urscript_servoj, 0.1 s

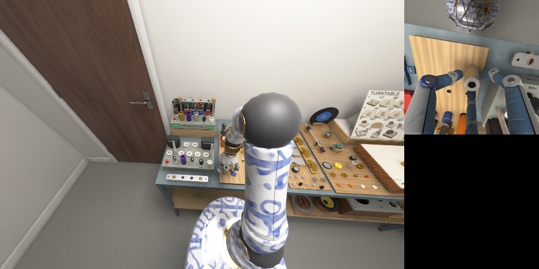R joints -25 20 -19 133 13 28 -73, 385 43 936, 0 -1 -100, 37 93 -1, 38, tips 0 -27 146, 24 13 146, -23 13 147. Torso joints 590. Base. Head 3 48. Camera 19 155 1613, 67 4 -74, 5 -100 0
servoj([-0.4371, 0.3498, -0.3336, 2.3254, 0.2252, 0.4931, -1.2706])
rq_move(187)
set_thumb([0.000, -0.027, 0.146])
set_index([0.024, 0.013, 0.146])
set_middle([-0.023, 0.013, 0.147])
set_torso([0.590])
set_base([0.000, 0.000, 0.0000])
set_head([0.0547, 0.8371])

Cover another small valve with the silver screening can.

rq_move(203)
set_thumb([0.000, -0.023, 0.146])
set_index([0.020, 0.011, 0.146])
set_middle([-0.018, 0.011, 0.147])
set_base([0.000, 0.000, -0.0001])
